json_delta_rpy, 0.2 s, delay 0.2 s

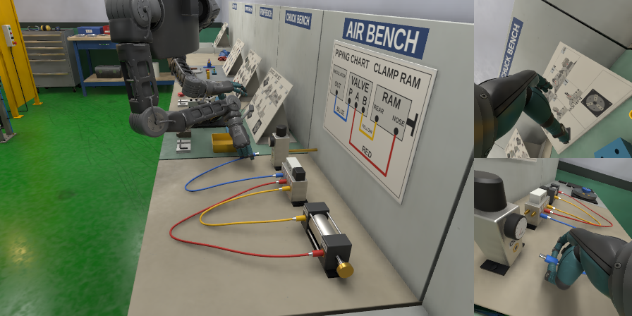R 349 -16 883, 30 14 -94, 42 -91 0, 2, tips 20 34 106, 21 57 108, 6 45 63, -11 44 56. L 171 260 1023, 25 65 -71, -75 -34 -57, 96, tips 15 12 123, 21 -106 124, 4 -106 125, -13 -107 122. Base. Camera 710 -1111 1445, -32 84 -44, 93 36 1

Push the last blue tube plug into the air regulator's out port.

{"right": {"position": {"x": 17.1, "y": 7.2, "z": -1.4}, "rotation": {"roll": -0.7, "pitch": 1.5, "yaw": -1.6}, "grip": 0.01, "index": {"index_x": 1.0, "index_y": -1.2, "index_z": -1.0}}}
